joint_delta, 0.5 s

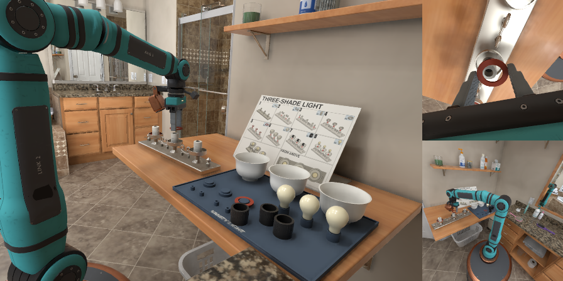R joints -46 -5 108 0 77 -106, 436 388 932, 0 -1 -100, -46 -89 0, 50. Base. Camera 299 -630 1156, 26 93 -26, 96 -26 5

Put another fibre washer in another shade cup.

R488508501503489511490 B500500500
